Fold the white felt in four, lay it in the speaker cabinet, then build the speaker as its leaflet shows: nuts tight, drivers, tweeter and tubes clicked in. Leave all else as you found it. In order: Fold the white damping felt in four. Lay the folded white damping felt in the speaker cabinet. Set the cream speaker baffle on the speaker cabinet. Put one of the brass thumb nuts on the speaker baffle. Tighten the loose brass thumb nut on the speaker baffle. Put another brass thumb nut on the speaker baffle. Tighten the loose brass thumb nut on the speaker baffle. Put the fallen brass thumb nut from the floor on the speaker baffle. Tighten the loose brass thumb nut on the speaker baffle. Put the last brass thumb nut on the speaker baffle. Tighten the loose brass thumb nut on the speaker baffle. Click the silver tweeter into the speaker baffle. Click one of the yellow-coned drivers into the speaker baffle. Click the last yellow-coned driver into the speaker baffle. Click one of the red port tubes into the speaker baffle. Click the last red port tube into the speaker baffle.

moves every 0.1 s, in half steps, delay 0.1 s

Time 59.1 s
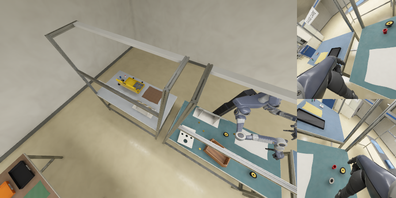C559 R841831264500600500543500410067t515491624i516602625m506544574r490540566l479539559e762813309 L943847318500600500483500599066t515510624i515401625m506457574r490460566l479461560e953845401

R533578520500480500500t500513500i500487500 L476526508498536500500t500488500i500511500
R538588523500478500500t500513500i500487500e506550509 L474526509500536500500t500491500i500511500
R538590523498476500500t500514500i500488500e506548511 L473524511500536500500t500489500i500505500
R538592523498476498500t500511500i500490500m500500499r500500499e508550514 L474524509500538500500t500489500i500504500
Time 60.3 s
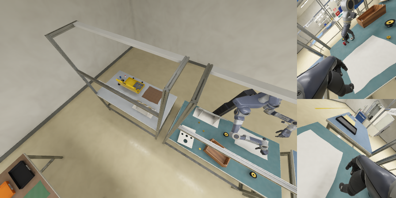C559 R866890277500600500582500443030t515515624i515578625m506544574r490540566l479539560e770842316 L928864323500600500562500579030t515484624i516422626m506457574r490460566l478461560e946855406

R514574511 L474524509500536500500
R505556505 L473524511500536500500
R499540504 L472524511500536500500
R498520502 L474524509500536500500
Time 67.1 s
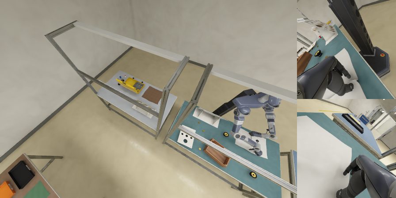C559 R875918274503600498585496447037t515497624i517553626m506544574r490540566l479539560e782852321 L893918335496600502585504447012t514483625i518454624m506457574r490460566l479461559e941858387

R509502498i500495499 L491504506t501484498i501508497m500500498r500500499l500500499
R509502498t500508501 L491502506t502479496i502511495m500500497r500500497l501500497
R506502499t501515501i502491496m500500498r500500498l500500498 L491502506t502476494i503514492
R506502499t501524501i503485493m500500497r500500497l501500497 L491500506t502478494m500500497r500500497
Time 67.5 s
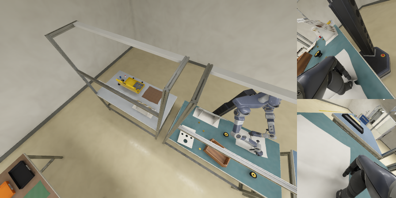C559 R877918273503600498585496447034t514496624i517548624m506544574r490540566l479539560e783851320 L891918336496600502585504447002t515475624i519460621m506456572r490460564l479461557e940858388

R507502497t502526501i503485493m500500497 L491500506i502511494m500500497r500500497l500500498
R504502499t501523500m500500497r500500497l501501497 Lm500500497l500500498
R502502500t501520499m500500497r500500497 L498500502m500500497r500500497l500499498
Rt501522496i501497498m500500497l500500498 Lt502479494m500500497r500499497l501499498
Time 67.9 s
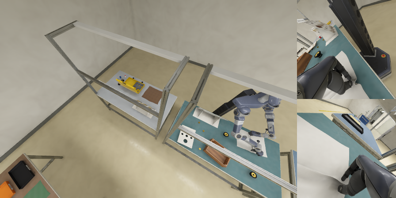C559 R877918273503600497585496447011t515512625i520532617m506544570r490540562l479540556e784851320 L890918337496600503585505447000t515474624i519461621m506456568r490460561l479461555e940858388

R502502500t501521496m500500497r500500497l500500498 Lm500500497l500499498
Rt501519497m500500497l500500498 L500500502500502500500m500500497r500499498l500499498
Rt502516497m500500497r500501497l500501498 Lt502479494
Rt502516497i501496498m500500497l500501498 L498500502m500499498r499499498l500499499
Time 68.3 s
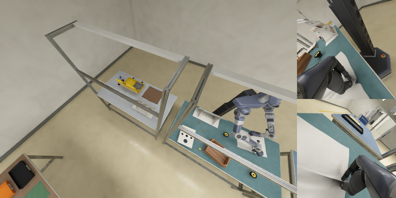C559 R878918273504600497584495447003t515520624i520533618m506544566r490540559l479540554e784851320 L890918337496600503584505446000t515473624i519461621m506456564r490459558l479459552e940858388

Rt502517496m500500497l500501498 Ll500499499
Rm500501498r499501498 Lm500499499r500499499
R498498502l500501499 L500498502t502479494r500498499
R498490502i501495497 L498488502
R496478501r500502499 L500478502t502479494
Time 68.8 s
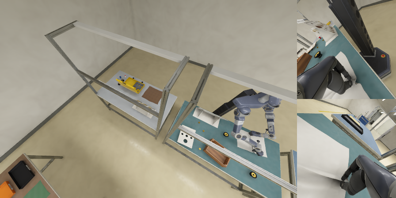C559 R878918273504600497584495447003t514522624i520534619m506545563r490541556l478541551e784851320 L890918337496600503584505446000t515473624i519461621m506455563r490458556l478458551e940858388

R493470505500500500500 L507470497
R488466510502500502500e485486491 L511468494498500498500t503480494
R481462513503500505500e482482489 L518464489497500495500
R477458514503500505500 L523460486497500495500
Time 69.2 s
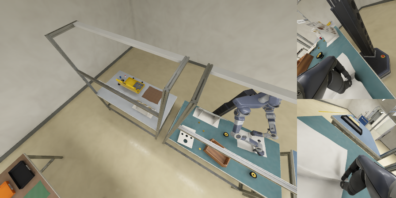C559 R877913274504600497584496447003t514522624i520534619m506545563r490543556l478542551e782850319 L892912336496600502584504446000t514471624i519460622m506455563r490457556l478458551e942857387

R479462514503500505500 L523462486497500495500
R484470511503500505500 L516470489
R491482506 L509484496500500498500
hold
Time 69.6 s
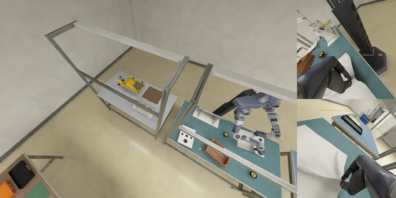C559 R873905276500600500584500447003t514522624i520534619m506545563r490543556l478542551e777847318 L896904333499600500584501446000t514471624i519459622m506455563r490457556l478458551e944853386

Lt503480494
hold
hold
hold
R486480512 L486480512
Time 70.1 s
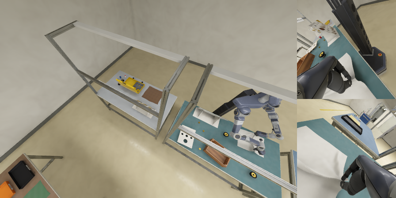C559 R872904276500600500584500447003t514522624i520534619m506545563r490543556l478542551e777847318 L897904332500600500584500446000t514471624i519459622m506455563r490457556l478458551e945853385

R470460521 L472460519e506494501
R458444527 L460444527e508492499
R451434532e450484505 L452434530e505494497
R449430531e448480505 L451430532e502494490
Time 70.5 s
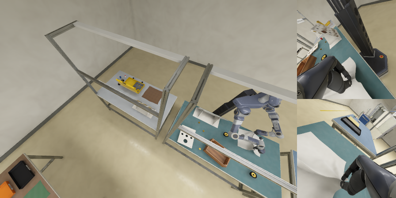C559 R866895281500600500584500446003t514522624i520534619m506545563r490543556l478542551e770847319 L891895337500600500584500446000t514471624i519459622m506455563r490457556l478458551e946852386

R449430531e452480505 L451432532500500500500e501492486
R451432534e454480508 L451432532e511476476
R451430534e456478508 L451432532e518462469
R451432532e458476508 L453434532e510468465
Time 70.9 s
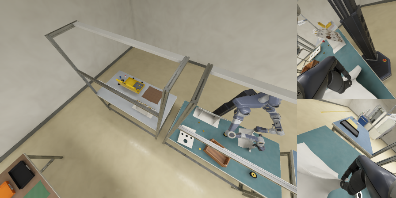C559 R855880288500600499584500446003t514522624i520534619m506545563r490543556l478542551e759843321 L880880343500600500584500446000t513471624i519459622m506455563r490457556l478458551e947849383

R454434530e462476507 L454436530e500480465
R461446525e470480507 L463448526
R474464518e481484503 L477464516
R502494500 L502494498
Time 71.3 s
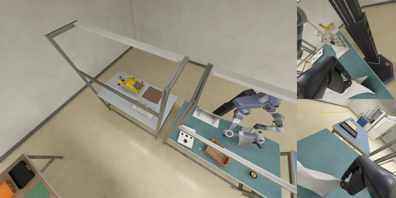C559 R846867293500600499584499446003t514522624i520534619m506545563r490543556l478542551e751838323 L872867349500600500584500446000t513471624i519459622m506455563r490457556l478458551e948843375

R529520485 L527522485
R545536476 L543538475
R548542472 L550544473
R548546470 L550546471
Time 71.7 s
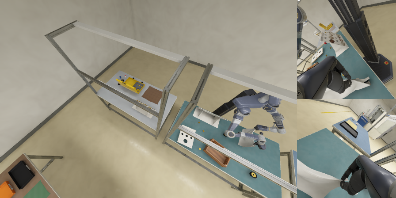C559 R852872289500600500584500447003t514522624i520534619m506545563r490543556l478542551e755839321 L878872345500600500584500446000t513471624i519459622m506455563r490457556l478458551e948844378

R548548472 L548548470
R548548472 L546548472
R548548470e547508486 L548550472e504500509
R548548470e547506486 L548548470e505496505
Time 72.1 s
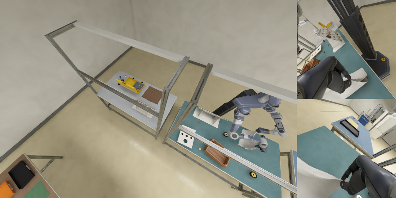C559 R863883283499600501585501447003t514522624i520534619m506545563r490543556l478542551e765841318 L888883338500600500584501446000t512470624i519459622m506455563r490457556l478458551e949846382

R548548470e551506489 L548548470
R548548470e552506491 L548548470
R546548472e556506494 L546548472
R546548472e558504496 L546548472
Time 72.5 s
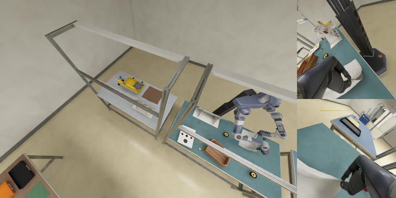C559 R874894276499600501585501447003t514522624i520534619m506545563r490543556l478542551e776842315 L899894331500600500584501446000t512470624i519459622m506455563r490457556l478458551e949846383

R548548470 L548548472
R548548470 L548548470
R546548470 L546548470
R546548470 L546548470
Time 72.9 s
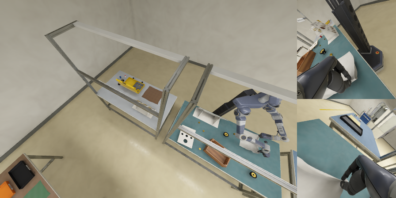C559 R884905269499600501585501447003t514522624i520534619m506545563r490543556l478542551e790843314 L910905324500600501584501446000t512470624i519459622m506455563r490457556l478458551e948846380

R546544470 L544546471
R539536475 L537538476
R530528483 L530528483
R514514492 L516514493
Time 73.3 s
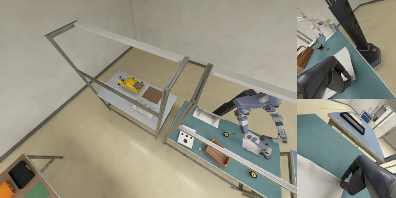C559 R894915263499600501585501447003t514522624i520534619m506545563r490543556l478542551e807842317 L919915318499600500584501446000t512470624i519459622m506455563r490457556l478458551e945846374

R502502498
L496498501
R497496504
hold
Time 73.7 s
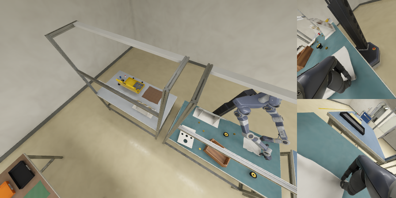C559 R895916262500600500585500447003t514522624i520534619m506545563r490543556l478542551e812842318 L921916318500600500584500446000t512470624i519459622m506455563r490457556l478458551e945846373

Ri501495497
Rt502510498i499506502m500499502r500499502l500499501 Lt504489497i500501499m500500502r500501502l500501501
Rt501500500i496528507m500500506r500499504l500499503 Lt503504500i497479504m500500506r500501503l501501503
Rt501493501i495542507m500499510r500498508l501498507 Lt503514501i497467504m500503509r500503508l501502507
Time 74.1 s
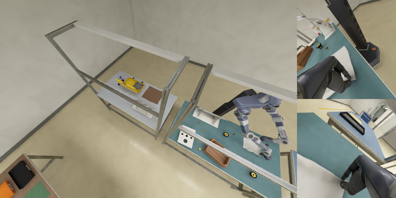C559 R896916262500600500584500447003t514523624i519537620m506544564r490542557l478541552e812842318 L921916318500600500584500446000t512470624i518458622m506455564r490457557l478458552e945846373

Rt501489501i497536504m500499509r500499505l501499504 Lt503517501i497463502m500501509r500501505l501502506
Ri498522500 Li499477500
Ri500508499m500500502r500500502l500500502 Lt500505499i499491499m500500502r500500502l500501502
Rt500499500i500503500 Lt500501500i500499500m500500501l500500502
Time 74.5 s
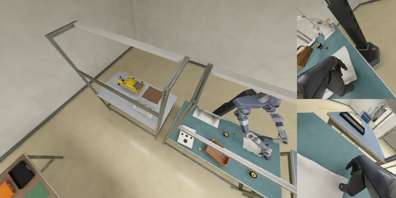C559 R895916262500600500585500447031t515515624i515578625m506543574r490541563l479540556e812842318 L921916318500600500584500446032t515485625i515420625m506457574r490459563l479461558e945846373

Rr500500502 Lr500500502
Rr500500502l500500501 Lr500500502
hold
Rr500499501
Rl501499501 L498498502500498500500
hold
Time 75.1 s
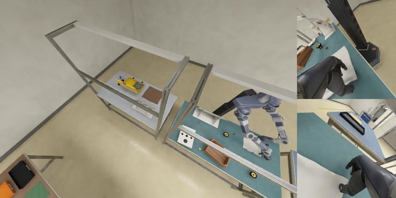C559 R895916262500600500585500447032t515514624i515579625m506543574r490541566l478540559e812842318 L921916318500600500584500446032t515486625i515421626m506457574r490459566l479461560e945846373

R497494504 L498496502500500500500
R497478504 L498480502
R495460503 L498460502e512484500
R495450505500502500500 L498450502498498500500e518480503
